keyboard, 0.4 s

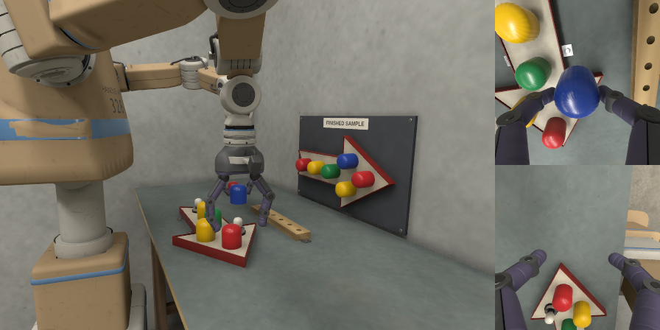R -14 200 553, 0 100 0, -95 0 -31, 75, tips 0 -46 146, 0 45 146. L -27 224 892, 0 100 0, 95 0 30, 44, tips 0 30 145, 0 -30 146. Base. Camera 351, 0 16 99, 100 0 0

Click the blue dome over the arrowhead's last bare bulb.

L> x15 B -18 39 -11.8
